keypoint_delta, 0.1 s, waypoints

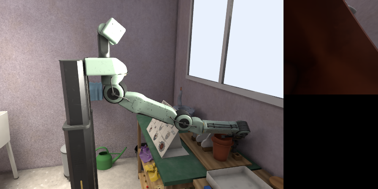R 610 621 964, 18 98 4, 17 -7 98, 26, tips 22 25 129, 22 88 130, 8 52 89, -13 49 80. Base. Camera 637, 0 24 97, 100 0 0

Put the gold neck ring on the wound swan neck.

R500503500500501505499501497t500503500i500497500m500500500r500500500 B500500500
